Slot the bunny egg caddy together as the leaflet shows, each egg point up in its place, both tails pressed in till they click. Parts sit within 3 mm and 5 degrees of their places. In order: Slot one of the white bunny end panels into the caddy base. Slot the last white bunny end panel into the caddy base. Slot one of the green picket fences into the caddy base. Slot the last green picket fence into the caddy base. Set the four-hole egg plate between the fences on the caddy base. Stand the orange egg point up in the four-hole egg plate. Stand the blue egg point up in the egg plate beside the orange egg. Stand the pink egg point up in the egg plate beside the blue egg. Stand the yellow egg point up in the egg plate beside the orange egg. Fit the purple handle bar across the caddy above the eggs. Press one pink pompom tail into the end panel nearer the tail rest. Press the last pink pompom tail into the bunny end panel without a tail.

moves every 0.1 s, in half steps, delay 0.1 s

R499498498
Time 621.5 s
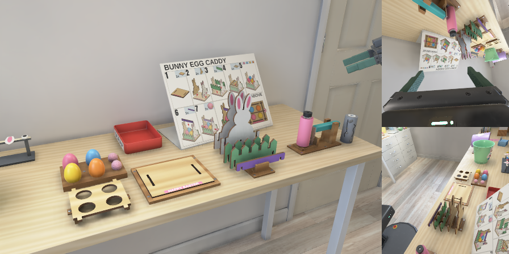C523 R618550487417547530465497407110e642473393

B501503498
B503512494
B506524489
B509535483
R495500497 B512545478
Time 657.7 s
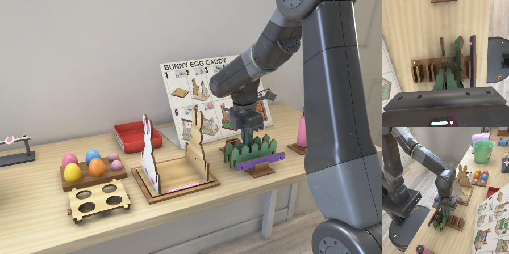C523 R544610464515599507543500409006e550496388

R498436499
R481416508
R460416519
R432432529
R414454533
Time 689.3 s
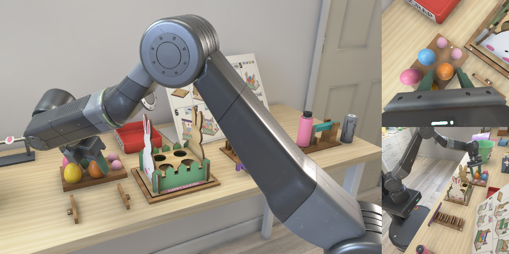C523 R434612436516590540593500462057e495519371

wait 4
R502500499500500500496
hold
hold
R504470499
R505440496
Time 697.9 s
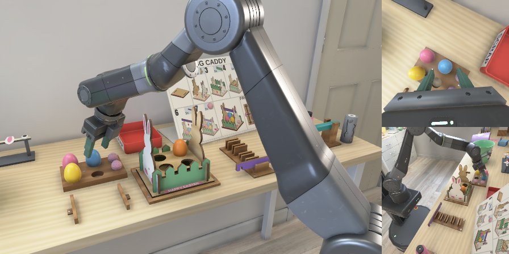C523 R430606448462590522551500586056e513508379

R490530507
R493520504
R499508502
hold
R502498499
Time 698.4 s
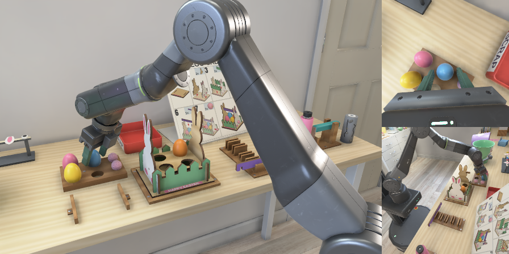C523 R428612450462590522551500586056e508512382

R502498499500500500483
hold
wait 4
R502498499500500500495
hold
hold
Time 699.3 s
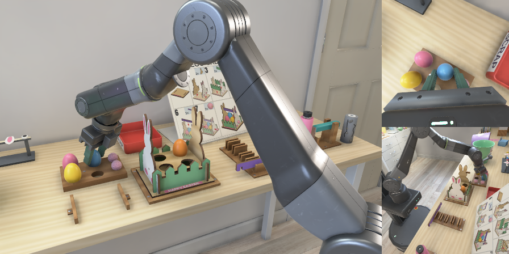C523 R427612450462590522550500586042e508513382

R502470499
R505440496
R515420481
R528422460500498500500
R543442437500496500500
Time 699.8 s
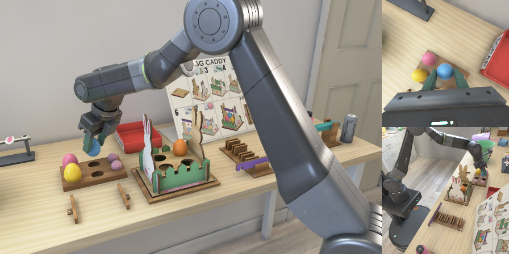C523 R430600447462590522550500586042e512508379

R555468420500496500500
R562480414498496501500
R561482412498496501500
R561482412500496500500
R564480414500494500500
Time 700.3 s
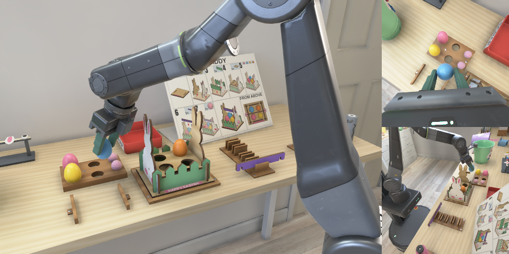C523 R444592426461590521547500588042e529495365

R570480420499494498500
R577482430499494498500
R587486450498494501500
R597490475498494501500
R602494504499494498500
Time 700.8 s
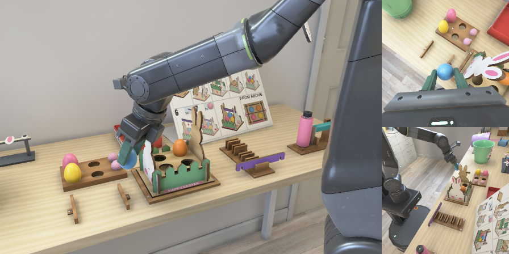C523 R465588408460590518542500591042e551487352

R597498529499496498500
R580504549500496500500
R557512564
R525518570499498498500
R496522570
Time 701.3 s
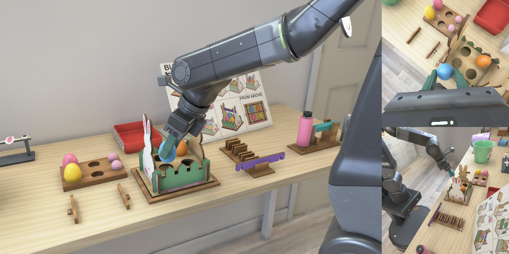C523 R486589419459590517538500592042e562486349

R479524567
R473522563
R477516549
R485512534
R493504517
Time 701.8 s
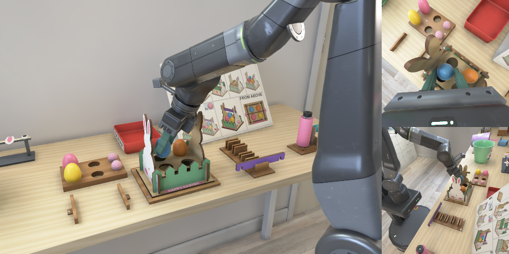C523 R480595435460590516538501592042e548489364

hold
R502498499
hold
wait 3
R497510509
R491522519
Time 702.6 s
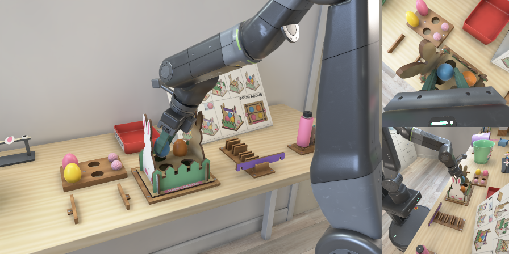C523 R480595436460590516538500592042e548489364

R491526524
R493524519502500501500
R495520512
R497516505500500500510
R501508502500500500506
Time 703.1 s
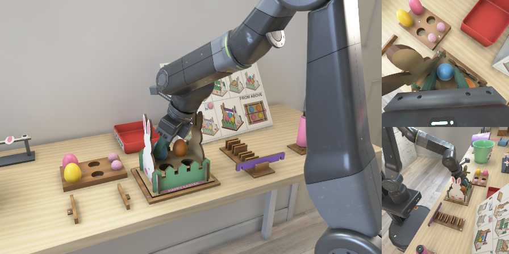C523 R478602441459590517538500593042e542492370

R502502499
hold
hold
hold
hold
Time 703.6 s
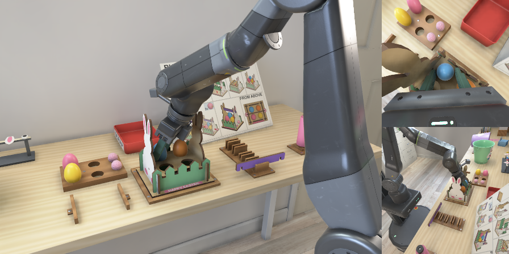C523 R477603441459590517538500593048e542492371

hold
R501480498
R505464490
R518454463
R530456434
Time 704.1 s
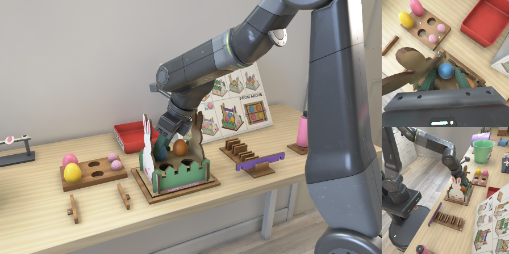C523 R478598440460590517538500592048e544491369

R537454416
R533456408
R504466409500502500500
R465480414498502501508
R430496436498504501500
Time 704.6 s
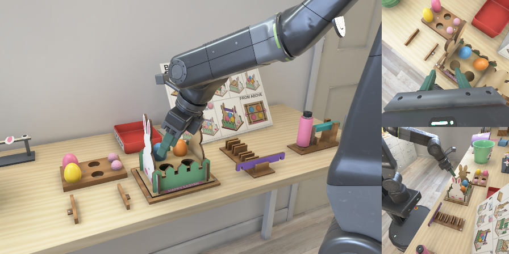C523 R481587414459590518539500592048e561486349

R406510460
R395518484500504500500
R394520503500504500500
R399520527498504501500
R403522546499504502500
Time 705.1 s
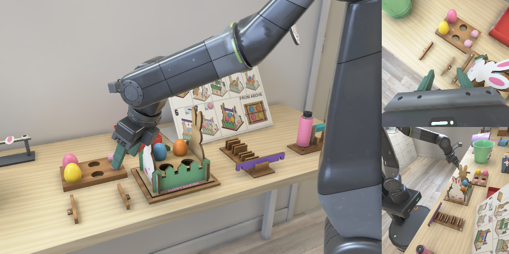C523 R457591410461590519542499591056e547488354

R412522562501504502500
R419522569
R420520573500504500500
R421520570
R424518567501504502500
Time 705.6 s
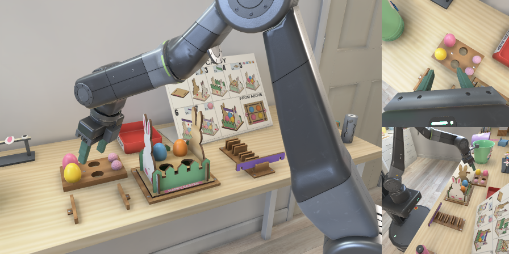C523 R433597428462590520546500589056e522498366

R433516562
R451512546501502502500
R470506530501502502500
R485500513
hold
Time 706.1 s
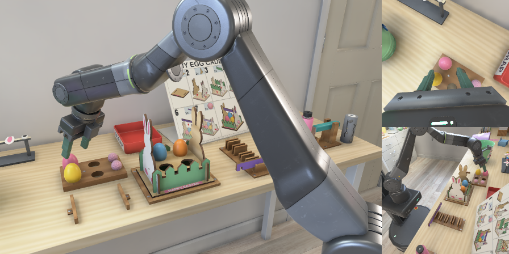C523 R418601440462590521548500588056e508510376

hold
hold
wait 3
R495514504
R488532508
R484542509
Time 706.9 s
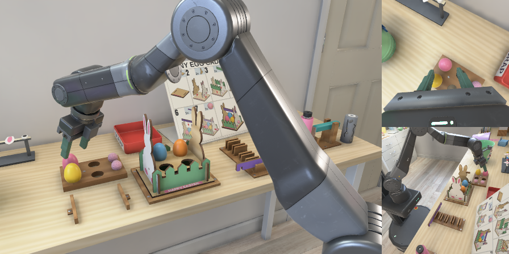C523 R417602441461590521548500588056e507511376

R486538509
R487528506
R493520504
R498510501
hold
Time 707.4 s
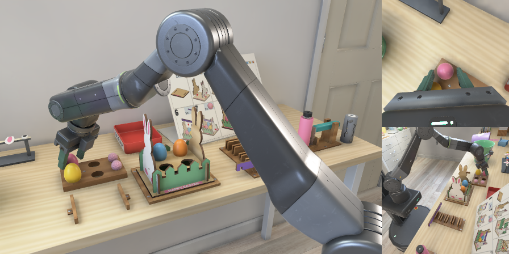C523 R413612443461590521548500588056e501517379

hold
R502498499500500500483
hold
hold
hold
hold
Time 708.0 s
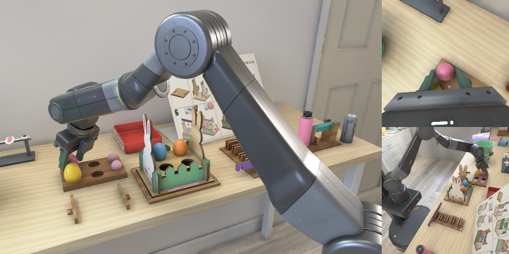C523 R413612443461590521548500588042e501518380

hold
hold
R502496499500500500495
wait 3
R504466499
R507436496
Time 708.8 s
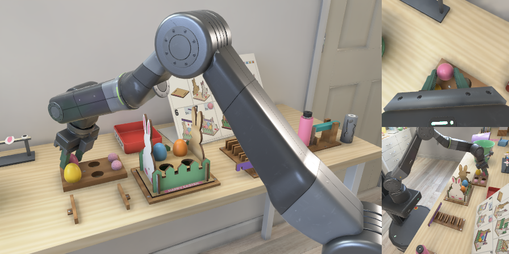C523 R413612443462590521548500588042e501518380

R522420483
R541424464
R565444445
R580470434
R585482430
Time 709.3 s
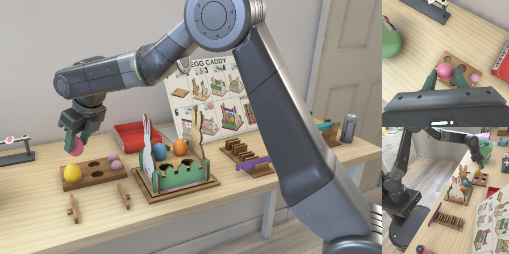C523 R424594434461590521548500588042e512506372

R585482428
R585482428
R585482428
R588484433
R593484442
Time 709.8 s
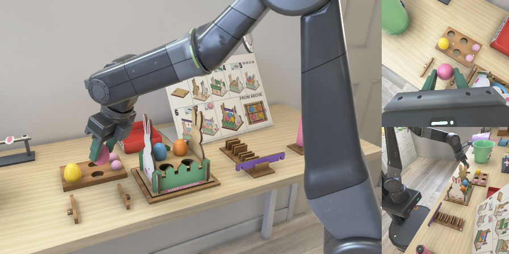C523 R446590415461590521548500588042e534492359

R600486457
R606488476
R607492503
R604496525
R593502545
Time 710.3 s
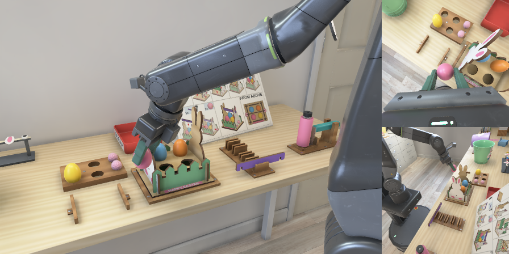C523 R474587408461590521547500588042e558486350

R576508556
R541514565
R507520569
R489520560
R489514541
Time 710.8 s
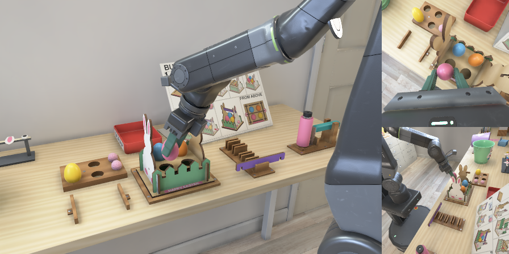C523 R486591424461590520548500588042e559486352

R493506519
hold
hold
R502498499
hold
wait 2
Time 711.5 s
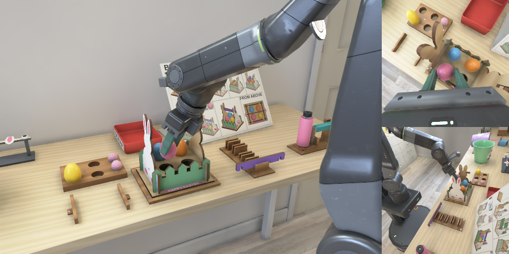C523 R485592428462590521548500588042e555487356

R498516501
R496532501
R494540502
R495536504
R499528502
R500520500501500502510
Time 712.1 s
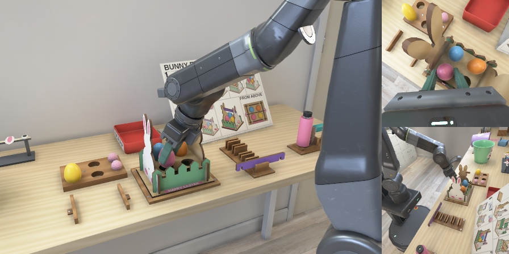C523 R483600429462590521548500588042e550488360

R501510498501500502506
hold
hold
hold
hold
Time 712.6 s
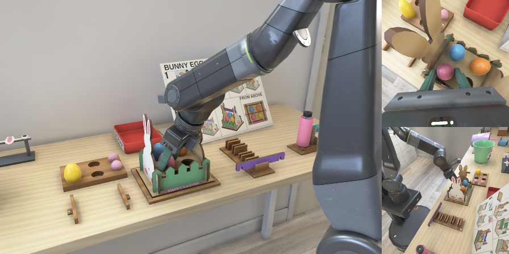C523 R483603429461590521548500588048e549489361

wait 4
R500500500
hold
R500500500
hold
hold
R501482498
R504464493
R517448472
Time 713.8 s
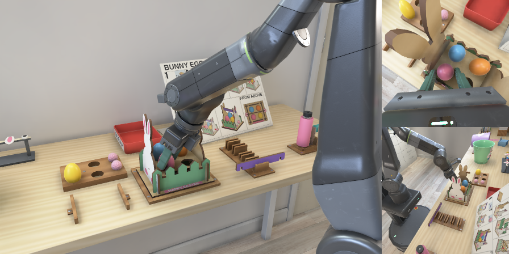C523 R483600429461590521548500588048e551488359

R525440451500504500500
R506442438500514500500
R475456432499526498508
R439482443499538498500
R415502461500546500500
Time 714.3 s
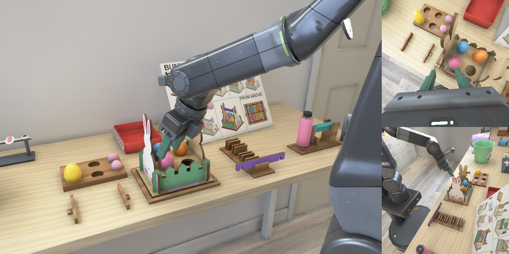C523 R484588416464590525556500583048e562486349

R403516475501550502500
R400518487501552502500
R399520499499552502500
R400520514499552502500
R403522525501550502500
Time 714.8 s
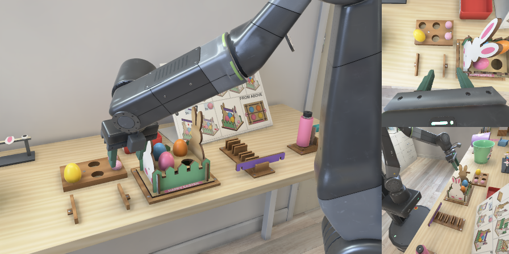C523 R458591410479590539587499549056e540490353

R407524532501550502500
R409524536499550502500
R411522538501548502500
R415520536501544502500
R422518532501540502500
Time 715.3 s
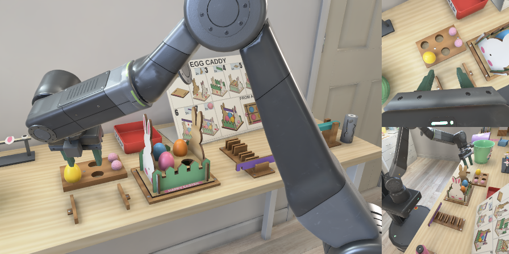C523 R432597418499590544600500503056e508505359

R443514526500532500500
R465508515500520500500
R485500507501508502500
R498498501
hold
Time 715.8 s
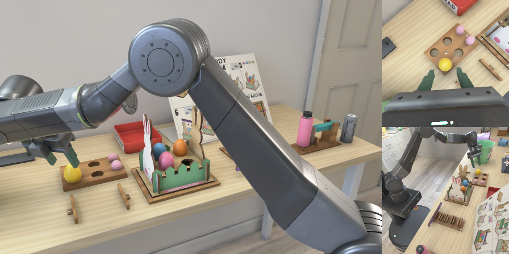C523 R418601424510590543598500478056e492520364

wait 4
R502498499
R502500501
R504514507
R507530515
R506540519
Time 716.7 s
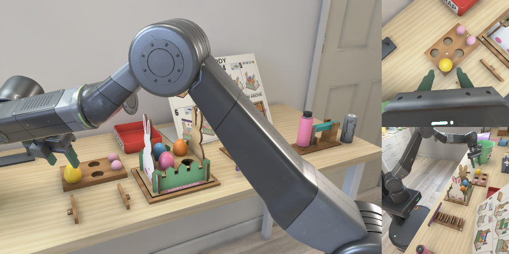C523 R418602425509590543598500479056e492520364

R506540519
R507532515
R505520509
R504508505
R502500501
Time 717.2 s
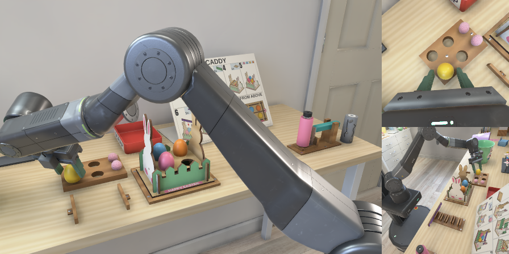C523 R419612429509590543598500478056e490524367

hold
R501498498500500500483
R502498499
hold
hold
hold
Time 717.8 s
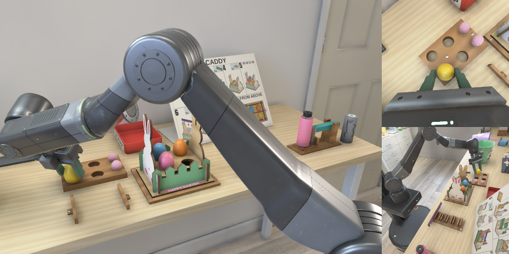C523 R419612430510590543598500478042e490524367

hold
hold
R502498499500500500495
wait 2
R501466498
R505434496
R527418485
R550424472
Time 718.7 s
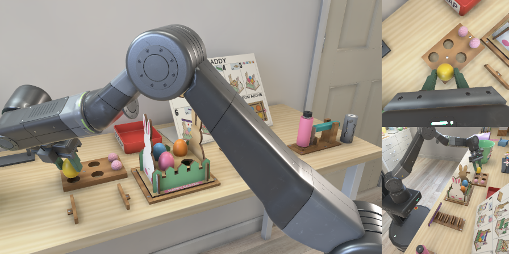C523 R419606429509590543598500479042e492521367

R575444458
R591466449
R597476447
R597478447
R600480451
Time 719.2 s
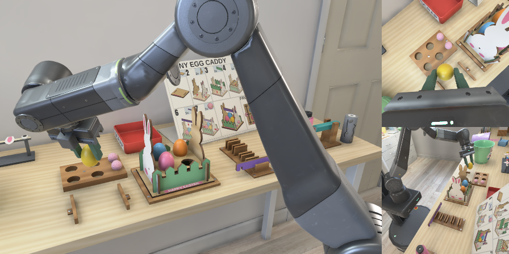C523 R439592418509590543598500479042e511504359

R604480458
R606482472
R609486488
R611492506
R611494520
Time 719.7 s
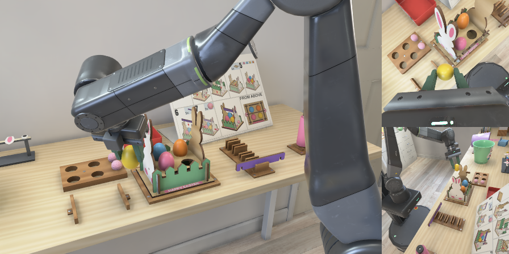C523 R467588409509590543598500479042e535491352

R607496534
R603498542
R595502550
R578506556
R538514564
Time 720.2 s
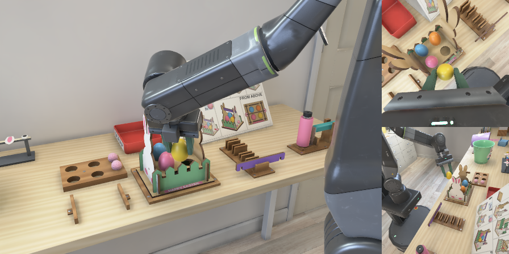C523 R497588420509590543598500479042e556486351

R502520566
R483520555
R482514537
R489506518
hold
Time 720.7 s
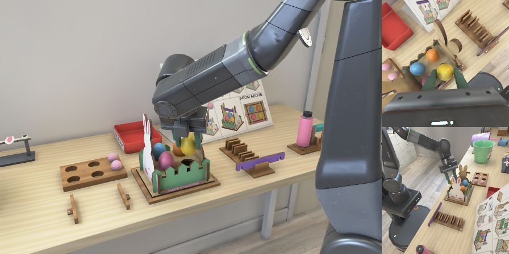C523 R498592433510590543598500478042e548488357

hold
hold
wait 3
R502514501
R504532505
R504538505
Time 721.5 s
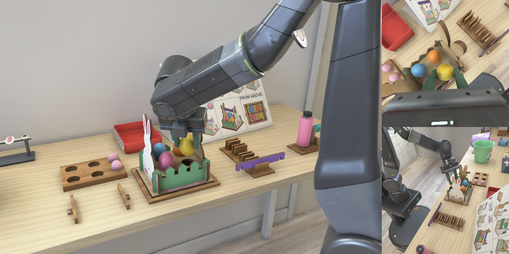C523 R497594434510590543598500478042e547489358

R503536503
R502528501
R501520502500502500510
R502510499500502500506
hold
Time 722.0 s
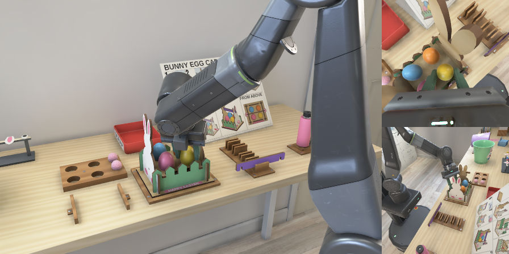C523 R497602435510590543598500478042e542490362

hold
hold
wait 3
R501484498
R504468493
R509454476
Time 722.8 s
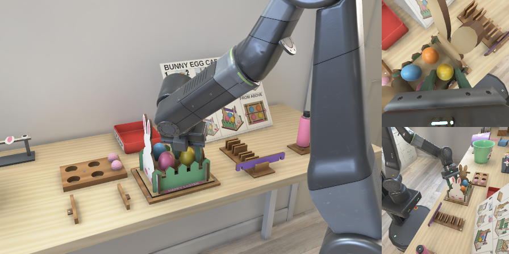C523 R498602435510590543597500477048e542490362

R519446461
R538446455500510500500
R557454462500522500474
R574478494500536500500
R585504526500546500500
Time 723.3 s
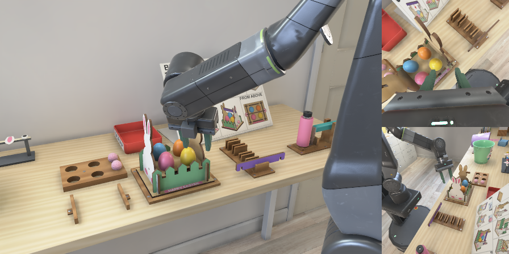C523 R505589426513590542595500470048e556486352

R588520542502552499500
R587524546502554499500
R586524547501554498500
R584524548501552498500
R578522543502548499500
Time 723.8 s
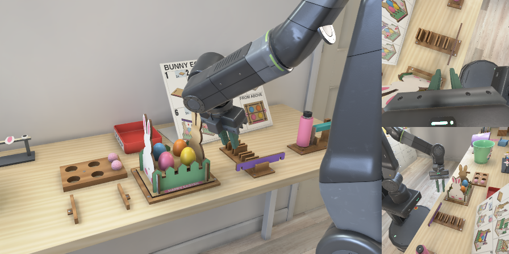C523 R529593436531590532571500430022e555487358

R570520537502542499500
R552514528502532499500
R533508519502520499500
R515502508499510498500
hold
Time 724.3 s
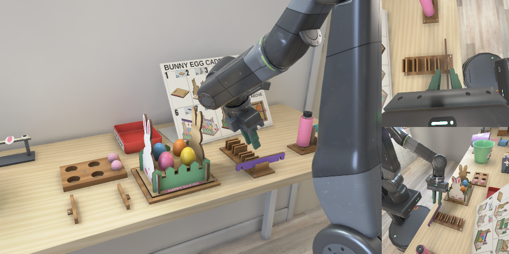C523 R545597445540589520543501410022e552489368

R500500500
hold
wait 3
R510518499
R521538500
R526548503
